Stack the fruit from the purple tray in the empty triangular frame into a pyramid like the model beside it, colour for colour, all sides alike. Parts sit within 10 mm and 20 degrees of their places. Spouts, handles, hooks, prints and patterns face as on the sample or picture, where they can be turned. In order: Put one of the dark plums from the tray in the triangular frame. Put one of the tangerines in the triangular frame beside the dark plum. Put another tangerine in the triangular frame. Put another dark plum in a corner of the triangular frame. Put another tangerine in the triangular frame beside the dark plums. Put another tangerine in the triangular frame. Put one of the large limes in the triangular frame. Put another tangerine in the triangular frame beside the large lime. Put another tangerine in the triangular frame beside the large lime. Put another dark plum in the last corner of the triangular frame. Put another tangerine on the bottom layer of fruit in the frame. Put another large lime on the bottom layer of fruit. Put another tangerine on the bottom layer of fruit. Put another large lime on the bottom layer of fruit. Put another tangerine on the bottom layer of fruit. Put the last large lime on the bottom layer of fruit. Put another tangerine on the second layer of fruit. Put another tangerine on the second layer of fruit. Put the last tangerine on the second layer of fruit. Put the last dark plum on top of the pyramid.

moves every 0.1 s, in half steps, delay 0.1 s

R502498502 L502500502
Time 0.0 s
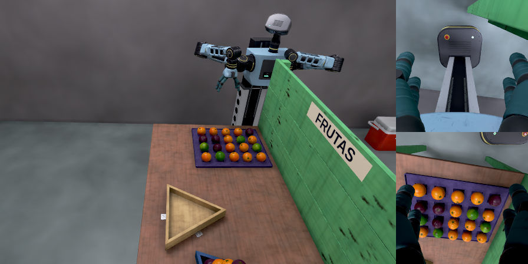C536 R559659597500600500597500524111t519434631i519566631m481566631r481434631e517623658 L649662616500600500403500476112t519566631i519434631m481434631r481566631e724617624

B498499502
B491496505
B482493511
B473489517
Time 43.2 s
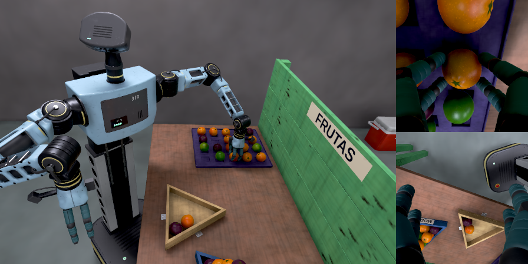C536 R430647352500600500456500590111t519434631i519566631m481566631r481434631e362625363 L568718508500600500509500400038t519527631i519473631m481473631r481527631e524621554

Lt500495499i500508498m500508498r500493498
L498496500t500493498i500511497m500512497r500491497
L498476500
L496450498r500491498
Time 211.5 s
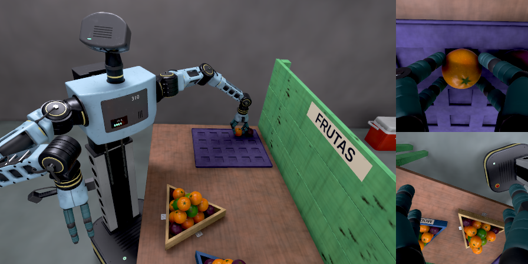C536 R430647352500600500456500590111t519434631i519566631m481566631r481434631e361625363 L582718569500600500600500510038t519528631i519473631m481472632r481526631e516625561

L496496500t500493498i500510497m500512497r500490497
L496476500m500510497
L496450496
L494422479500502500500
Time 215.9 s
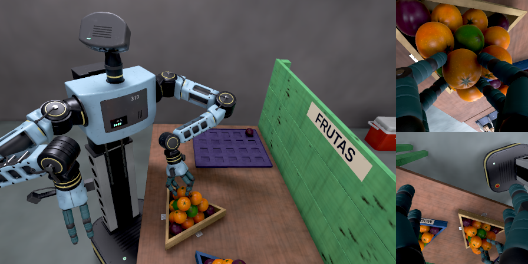C536 R430648352500600500456500590111t519434631i519566631m481566631r481434631e361624363 L499694419529591469590463477035t519526630i519475631m481475631r481525631e538627486

L502498504t499495500i502509498m502509498r502491498
Li502509498m502509498r502491498
Lt500497500i501505499m501505499r501495499
Lt501500499i500499500m500501500r500499500
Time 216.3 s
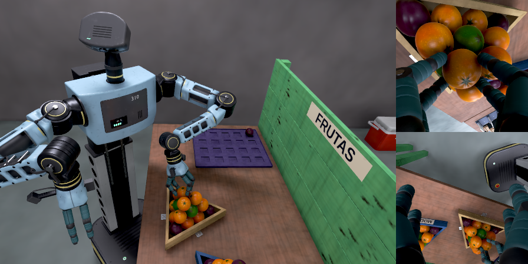C536 R430647352500600500456500590111t519434631i519566631m481566631r481434631e361624363 L499694419529591469590464477035t519526631i519474631m481474631r481525631e539627486

Lt501502499i500498500m500498500r500502500
Lt500503500i500497500m500497500r500503500
Lt500502500
hold
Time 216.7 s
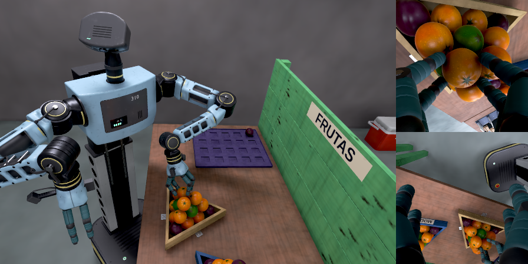C536 R430647352500600500456500590111t519434631i519566631m481566631r481434631e361624363 L499694420529591469590463477041t519529631i519472631m481472631r481528631e539627486

L498488504
L495468508
L504444520e508470519
L522428540e516454548
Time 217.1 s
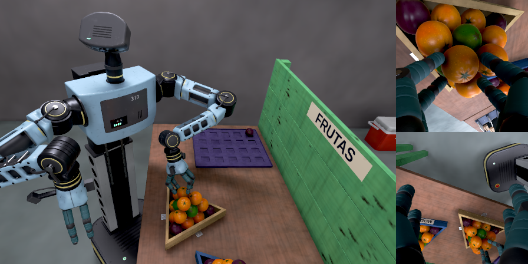C536 R430648352500600500456500590111t519434631i519566631m481566631r481434631e361624363 L499688421529591469590463477041t519529630i519471631m481471631r481528631e539625487

L551432559502498500500t500505500i500495500m500494500r500506500
L577450576504496502500i500494500
L597472583506494503500
L606490586506492503500
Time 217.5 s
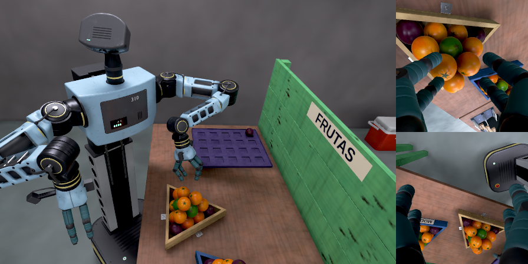C536 R430647352500600500456500590111t519434631i519566631m481566631r481434631e361625363 L510680432528591471591465478051t519533630i519466631m481466631r481533631e542619507

L606500588508490503500t499501501
L604506588508490505500
L602510592508490503500
L600512594508490503500
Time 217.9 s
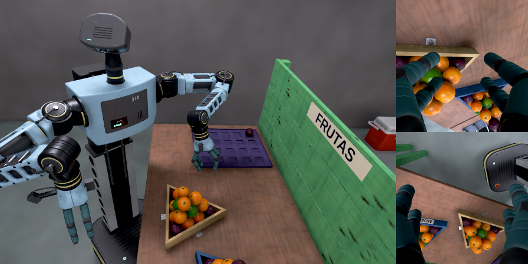C536 R430647352500600500456500590111t519434631i519566631m481566631r481434631e361625363 L529680447527593476593468482053t518535631i519466631m481466631r481534631e537619533

L597512596510490503500
L595512597510488503500
L593512599508488503500
L591514601508488503500
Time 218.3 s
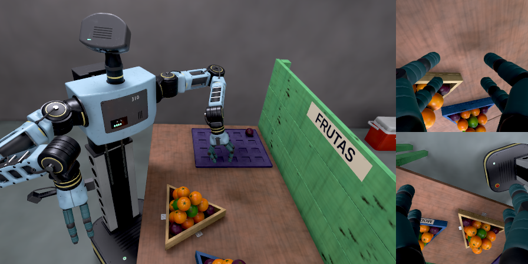C536 R430647352500600500456500590111t519434631i519566631m481566631r481434631e361625363 L547683465526595483595471486053t518534631i519466631m481466631r481534631e527620550

L589512603508490501500
L585512604508490501500
Re502498500 L580512608510490501500e458504538
L578512612510490501500e461508532
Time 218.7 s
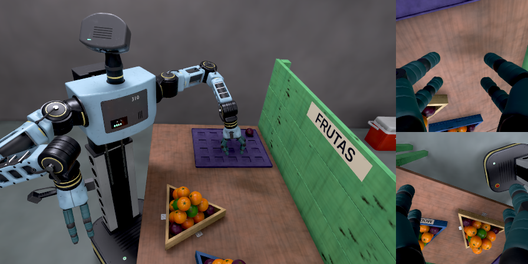C536 R430647352500600500456500590111t519434631i519566631m481566631r481434631e362625363 L564686486525596489596474491053t518534631i519465631m481466631r481534631e519620559

L574512613510488503500
L570514615508488503500
L565512617508490501500
L561512618508490501500
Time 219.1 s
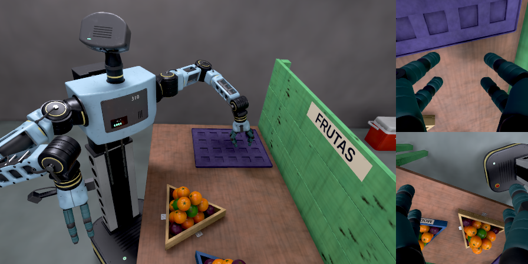C536 R430647352500600500456500590111t519434631i519566631m481566631r481434631e361625363 L575688504524597495597476496053t518534631i519465631m481466631r481534631e513620564

L557510622510490501500e481500512
L555512624510488501500e483504510
L553512623510490499500
L550512625508490499500
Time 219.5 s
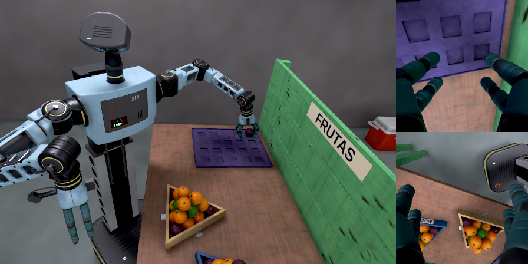C536 R430647352500600500456500590111t519434631i519566631m481566631r481434631e361625363 L586690526523597501597477501053t518534631i519465631m481466631r481534631e510621566

L547512625510490501500
L544514627510490501500
L543518625508490499500e515504491
L541524624508492499500e517508488
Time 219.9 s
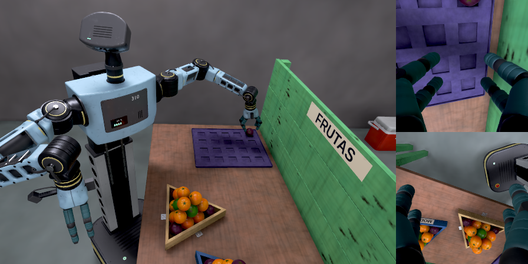C536 R430647352500600500456500590111t519434631i519566631m481566631r481434631e361625363 L594693549522597507597478505053t518534631i519465631m481466631r481534631e510620565

L537536618506494499500e526510482
L534550608e541510472
L526558585504496498500
L515556550
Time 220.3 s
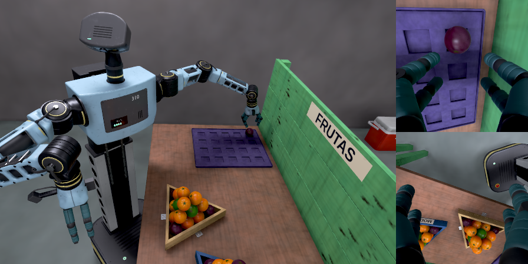C536 R430647352500600500456500590111t519434631i519566631m481566631r481434631e361625363 L600703570521597509597478508053t518534631i519465631m481466631r481534631e516622561

L506542521
L502524504
hold
hold
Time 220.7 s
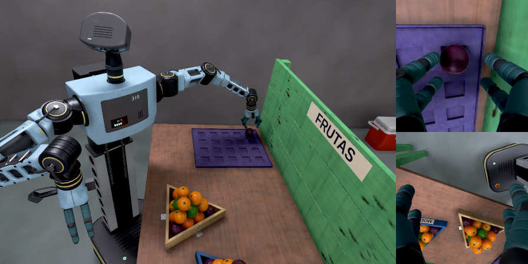C536 R430647352500600500456500590111t519434631i519566631m481566631r481434631e361625363 L601707571522597510597477508053t518534631i519465631m481466631r481534631e519622558

hold
L494512497
L492528495t500496500i500504500m500504500r500497500
L492540495t500496499i500505499m500505499r500495499
L494544497t500497500i500503500m500503500r500497500
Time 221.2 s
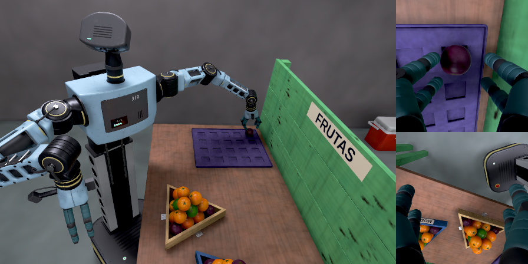C536 R430647352500600500456500590111t519434631i519566631m481566631r481434631e361625363 L600712570522597511597477508047t518532631i519468631m481468631r481532631e521623557

L496538500t500496499i500505499m500505499r500494499
L498528502t501500500i500500501m500500501r500500501
L498516500t500501500r500501500
hold
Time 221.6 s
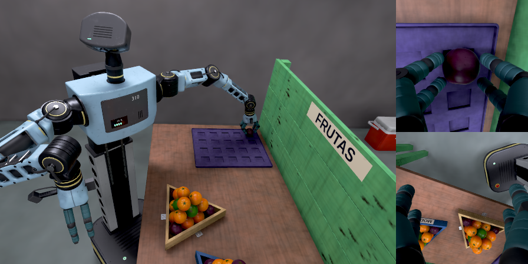C536 R430647352500600500456500590111t519434631i519566631m481566631r481434631e361625363 L600717571522597511597477508043t519530631i519470631m481470631r481529631e524623553

Lr500501500
Lt500495500i500505500m500506500r500495500
Lr500495500
Lt500495500i500506499m500506499r500495500
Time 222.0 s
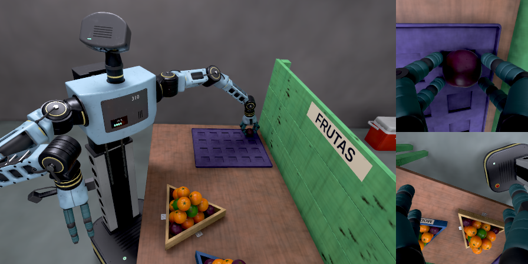C536 R430647352500600500456500590111t519434631i519566631m481566631r481434631e361625363 L600718570522597511597477508041t518528631i519471631m481471632r481529631e524623553

Lt501500500i500506499m500501499r500500501
Lt500498500i500505499m500505499r500496499
Lt500494499i500509498m500510498r500490498
L498494500t500495499i500506499m500508499r500491498
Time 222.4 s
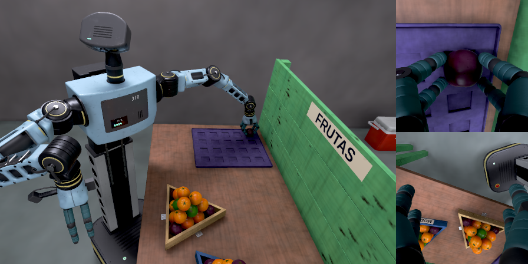C536 R430647352500600500456500590111t519434631i519566631m481566631r481434631e361625363 L600718570522597511597477508036t519527631i519474631m481474631r481527631e524623553

L496474500
Re500500498 L494450497t500496499e475484528
L488422483500500500500m500507498
L475402466t500496499i500507498m500508498r500492498
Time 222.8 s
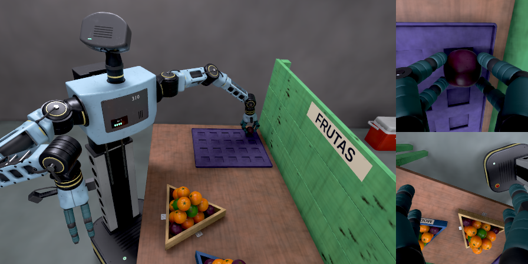C536 R430647352500600500456500590111t519434631i519566631m481566631r481434631e361625363 L599709569521597511597478508035t519526631i519474631m481475631r481526631e520621558

L463400440500500502500t500495499i500508498m500509498r500491498
L451412421i500509498r500490498
L441432404498502504500
L436448395t500495499m500509498
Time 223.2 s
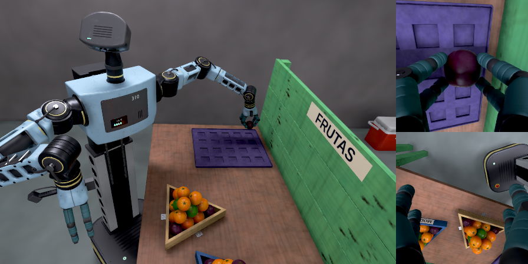C536 R430647352500600500456500590111t519434631i519566631m481566631r481434631e361625363 L592695557521597511597478508034t519525631i519475631m481475631r481526631e510616565

L432460391495502506500e470492517
L430468389e481498510
L430472387495502508500e494500503
L428476387e502500498
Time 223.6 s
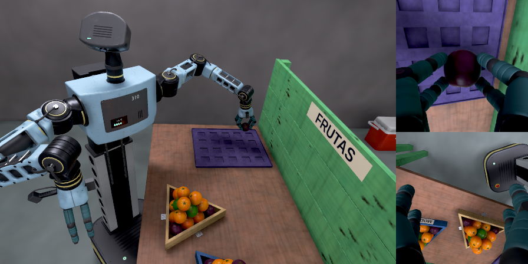C536 R430647352500600500456500590111t519434631i519566631m481566631r481434631e361625363 L581689538519598510598480507034t519525631i519475631m481475631r481525631e505615568

L428476387495500508500e509500495
L428478387495500508500e517500490
L428476387495502508500e526502484
L428476387497502508500e534510481
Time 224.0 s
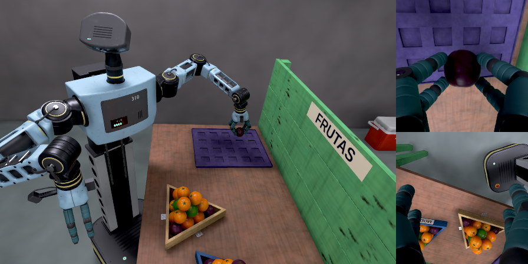C536 R430647352500600500456500590111t519434631i519566631m481566631r481434631e362625363 L567684515515599508598484507034t519525631i519475631m481475631r481525631e507614567

L428476387497502508500
L428476387495500508500
L428476387495502508500
L428476387495502508500
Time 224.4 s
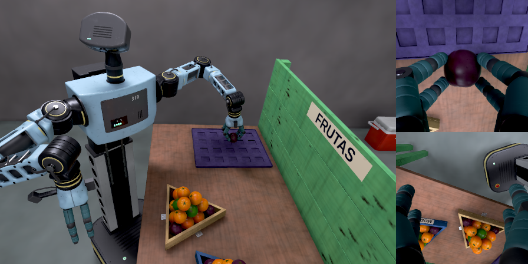C536 R430647352500600500456500590111t519434631i519566631m481566631r481434631e361625363 L557680498513599506599487507034t519525631i519475631m481475631r481525631e515616562

L428476387
L428476389497500508500
L428476389497500508500
L428476389495502508500
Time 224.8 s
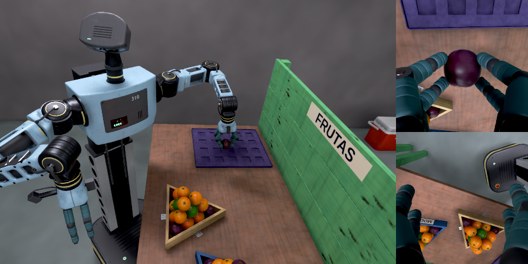C536 R430647352500600500456500590111t519434631i519566631m481566631r481434631e361625363 L545676478509599505599490507034t519525631i519475631m481475631r481525631e527618551

L428476389495502506500
L428476389495502506500e560504391
L430474389497502506500e553498382
L430474389497502506500e545490380
